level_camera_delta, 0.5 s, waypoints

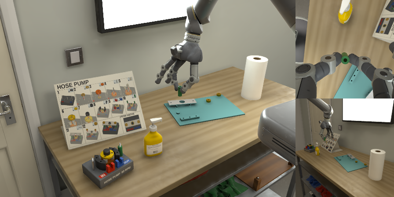R 122 463 992, -21 96 -18, -66 0 75, 9, tips 0 -17 175, 30 94 176, 0 16 178, -30 95 176. Base. Camera 1535, -1 46 89, 100 1 0

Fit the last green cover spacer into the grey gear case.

R341500376500501501491t500509496i500501500m500483492r500500500 B500500500
